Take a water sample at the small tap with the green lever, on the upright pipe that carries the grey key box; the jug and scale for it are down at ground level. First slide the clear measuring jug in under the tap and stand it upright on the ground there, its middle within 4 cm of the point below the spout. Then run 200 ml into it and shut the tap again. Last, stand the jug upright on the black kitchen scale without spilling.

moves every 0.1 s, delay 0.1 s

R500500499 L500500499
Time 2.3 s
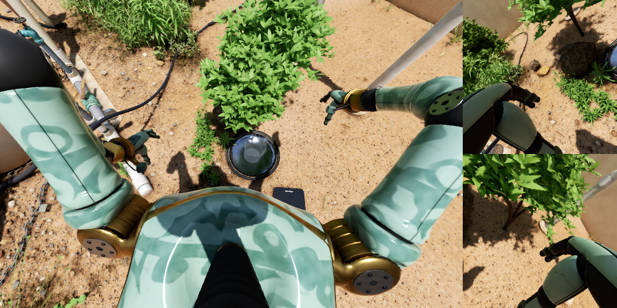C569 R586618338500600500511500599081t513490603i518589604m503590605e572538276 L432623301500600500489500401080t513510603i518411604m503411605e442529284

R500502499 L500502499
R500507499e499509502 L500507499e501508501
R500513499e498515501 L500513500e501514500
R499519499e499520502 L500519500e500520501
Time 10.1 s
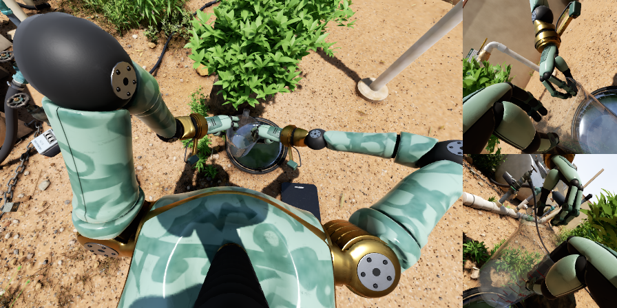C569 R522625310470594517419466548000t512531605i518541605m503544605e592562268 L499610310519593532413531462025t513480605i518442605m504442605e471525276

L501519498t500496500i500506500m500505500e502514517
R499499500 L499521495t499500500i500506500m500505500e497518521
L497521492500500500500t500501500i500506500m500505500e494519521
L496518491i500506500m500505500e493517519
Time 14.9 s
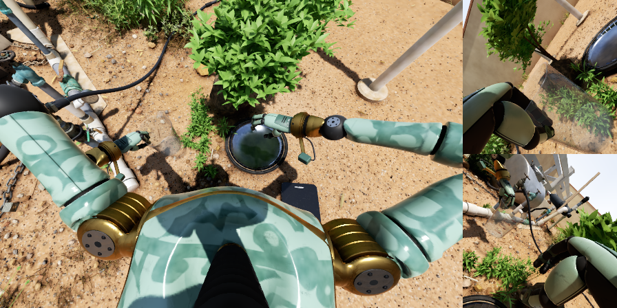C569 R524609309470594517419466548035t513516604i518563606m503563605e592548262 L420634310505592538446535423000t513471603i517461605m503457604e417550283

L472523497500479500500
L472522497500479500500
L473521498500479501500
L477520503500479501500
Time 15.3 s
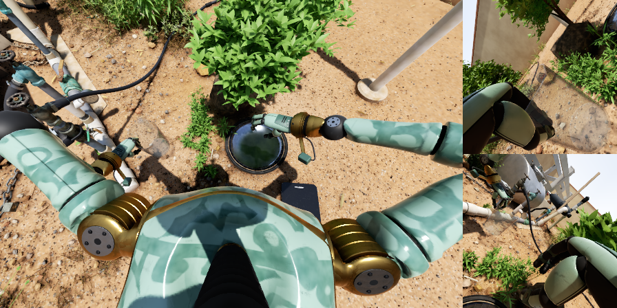C569 R524609309470594517419466548035t513516604i518563606m503563605e592548262 L407644309492592537473534410000t513471603i517460605m503457604e410559278

L482517508500479500500
L484516510500479500500
L485516511500479500500
L485515511500479500500
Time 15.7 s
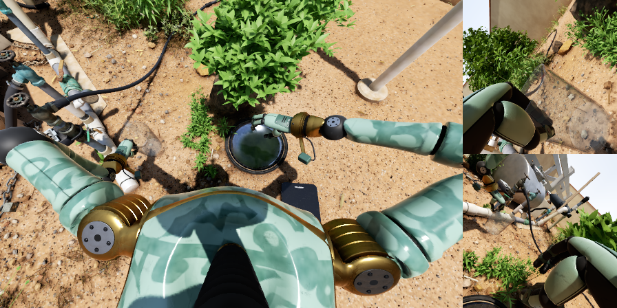C569 R524609309470594517419466548035t513516604i518563606m503563605e592548262 L398652314481593532504534406000t513471603i517461605m503457604e407566276

L484514511501481501500
L480510508501486501500
L475506506500492500500
L472502505t502489497i500505498m501503499
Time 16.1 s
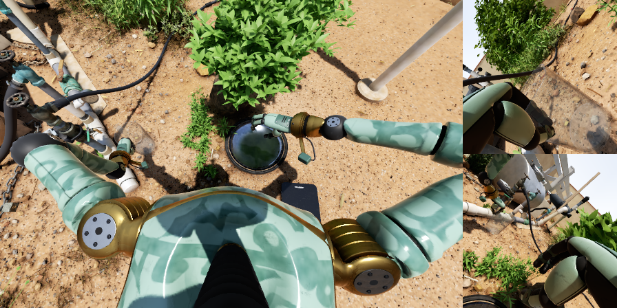C569 R524609309471594517419466548035t513516604i518563606m503563605e592548262 L389658317474593527524534409000t513471603i517460605m503457604e408572277

L471501503
L472501502
L474503502
L481505502501499501500
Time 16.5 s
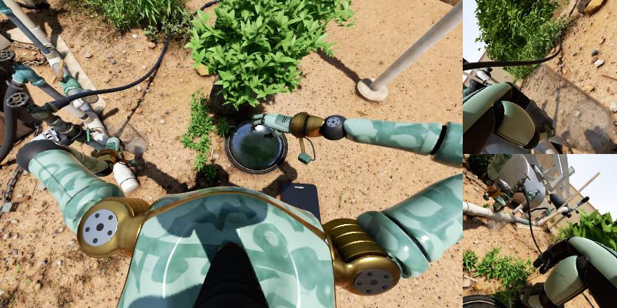C569 R524609309471594517419466548035t513516604i518563606m503563605e592548262 L376659319475593527524533409000t513471604i518460605m504456605e407576275

L489507501
L493509500
L496510500
L498506499
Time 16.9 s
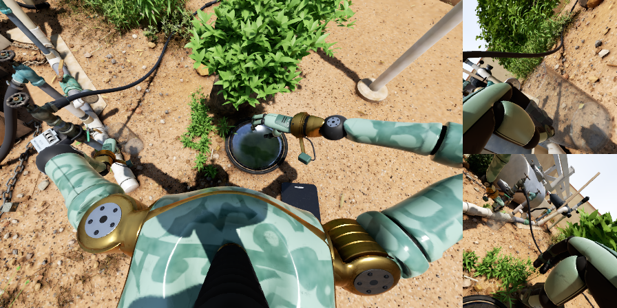C569 R524609309471594517419466548035t513516604i518563606m503563605e592548262 L373664319474593528525534409000t513471604i518460605m504457605e409583276

hold
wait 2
L500499500t501495499i500503499m500502499
Lt500501500i500501500m500501500
Lt500501500i500499500m500498500
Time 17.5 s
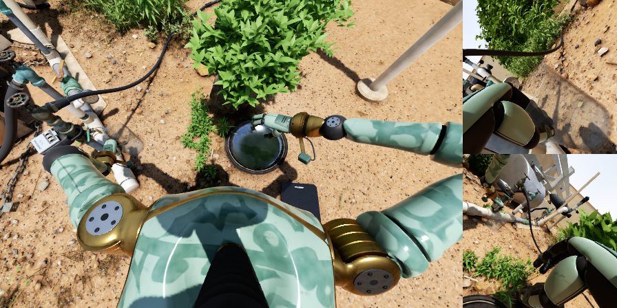C569 R524609309470594517419466548035t513516604i518563606m503563605e592548262 L372664319474592528525534409001t513471604i518460605m504456605e409583276

Lt500502500i500497501m500497500
Lt500503500i500495501m500496500
L501499500t500508500i501485501m500490500
Lt500513500i500480500m500486500
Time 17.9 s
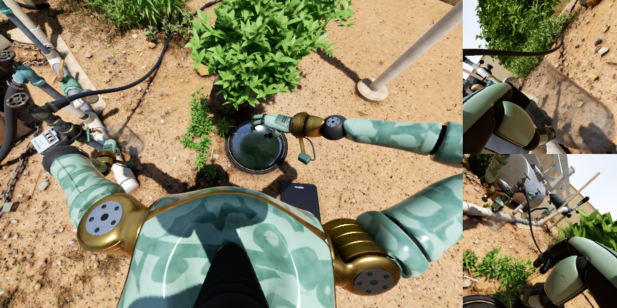C569 R524609309471594517419466548035t513516604i518563606m503563605e592548262 L372664319474592528525534409007t512475604i518458606m504453605e409583276

L500496500t500509500i500483500m500488500
L502484501t500503500i500490499
L505472501t500499500
L508467501502495497500
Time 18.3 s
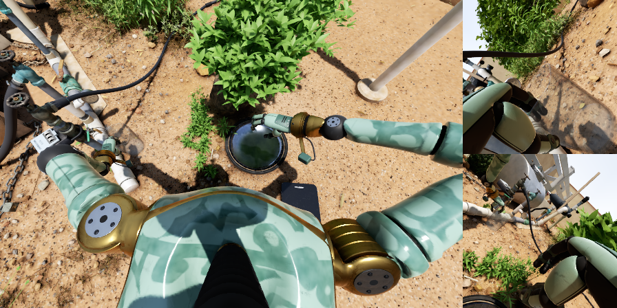C569 R524609309471594517419466548035t513516604i518563606m503563605e592548262 L373659319473592528525534409032t512484604i518439606m504440605e406575274

L512468500505489494500
L514473500508483491500
L513477499509479490500
L512479498510478490500
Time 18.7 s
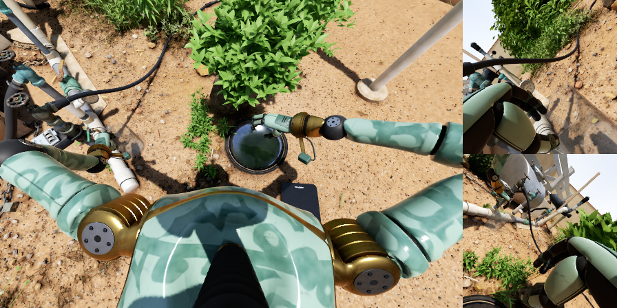C569 R524609309470594517419466548035t513516604i518563606m503563605e592548262 L378647319478593531546538420031t512483604i518439605m504439605e405563271

L510480497510478489500
L504481495509478489500
L499482493509478489500
L496482493510478490500
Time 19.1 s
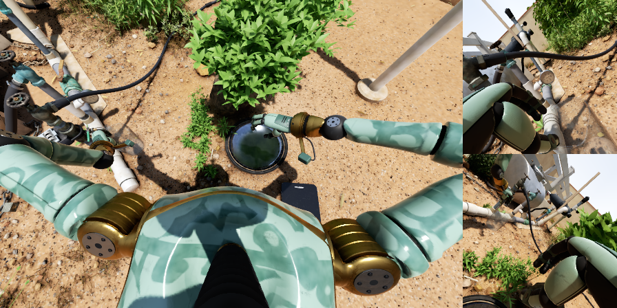C569 R524609309470594517419466548035t513516604i518563606m503563605e592548262 L381638318481591537576537446031t512483604i518439605m504439605e406556271

L495481493510478490500
L496481492509478489500
L496482492509478489500
L496482492509478490500
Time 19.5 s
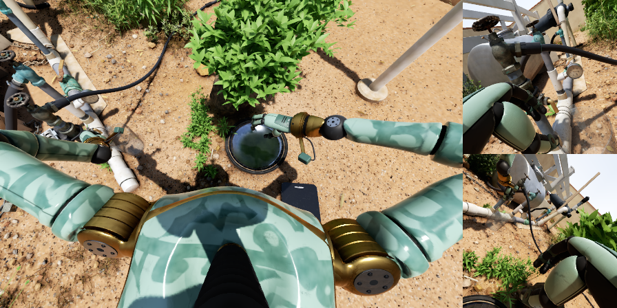C569 R524609309470594517419466548035t513516604i518563606m503563605e592548262 L379630315483588544594528481031t512483604i518439605m504439605e408548269

L495483493509478490500
L487492495510478489500e504493501
L479502496510479490500
L477506498508480491500
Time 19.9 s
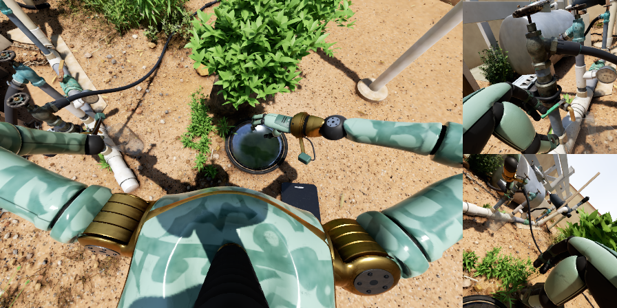C569 R524609309470594517419466548035t513516604i518563606m503563605e592548262 L375625312481584550598512517031t512483604i518439605m504439605e409545268

L479506498507483492500
L488503499504490495500
hold
hold
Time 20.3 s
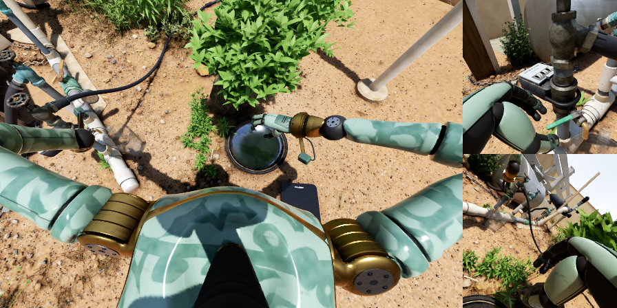C569 R524609309471594517419466548035t513516604i518563606m503563605e592548262 L368627312479582553593499538031t512483604i518439605m504439605e408548268

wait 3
L500499499
hold
hold
L498506504t500496500i500504500m500504500
